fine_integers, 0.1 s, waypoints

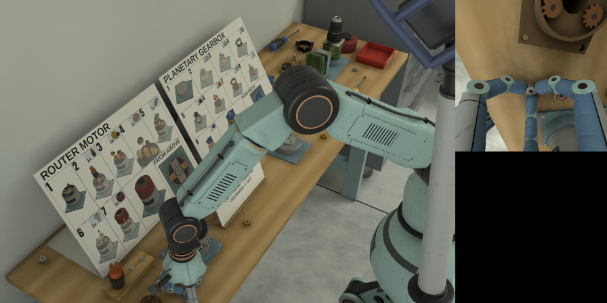R 369 406 6, -1 0 -100, 79 -61 0, 14, tips 0 -15 133, 13 7 133, -13 7 133. Base. Camera -99 986 1086, 40 -64 -66, -85 -52 0
36934,40616,570,28182,13878,-94,1435,0,-1550,13308,1309,743,13345,-1304,738,13348,0,0,0

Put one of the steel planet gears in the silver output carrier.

36934,40616,958,28136,13925,-69,0,0,-1317,13100,879,469,12998,-875,464,13000,-40,-12,0
